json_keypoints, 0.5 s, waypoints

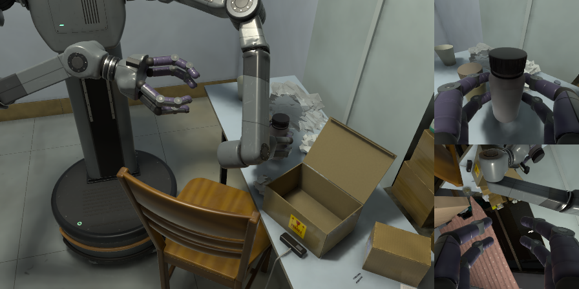R 583 251 407, 37 90 -23, -83 43 36, 55, tips 22 -37 176, 22 37 176, -22 37 176, -22 -37 176. L 465 576 110, -56 76 -33, 80 60 6, 56, tips 22 38 175, 22 -38 175, -22 -38 176, -22 39 175. Camera 1411 88 957, -73 21 -65, 26 97 3
{"right": {"points": [538.2, 142.9, 434.6, 614.1, 234.6, 393.9, 551.8, 267.1, 420.7], "thumb": [22.1, -37.4, 176.1], "index": [22.1, 37.0, 175.8], "middle": [-22.1, 37.0, 175.8], "ring": [-22.1, -37.0, 175.8]}, "left": {"points": [531.9, 484.7, 149.9, 495.6, 599.3, 112.4, 434.9, 553.3, 108.2], "thumb": [22.2, 37.5, 175.4], "index": [22.1, -37.9, 175.2], "middle": [-22.1, -37.7, 175.5], "ring": [-22.1, 38.7, 175.4]}}

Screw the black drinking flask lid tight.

{"right": {"points": [527.4, 166.8, 424.6, 606.9, 258.5, 391.5, 536.8, 283.2, 377.8], "thumb": [22.1, -37.6, 176.1], "index": [22.1, 37.4, 175.8], "middle": [-22.1, 37.4, 175.8], "ring": [-22.1, -37.3, 175.8]}, "left": {"points": [596.6, 494.6, 240.8, 536.6, 575.6, 168.7, 509.8, 521.4, 156.6], "thumb": [22.2, 11.9, 167.9], "index": [22.1, -1.7, 163.8], "middle": [-22.1, -1.2, 163.1], "ring": [-22.1, 2.0, 163.6]}}
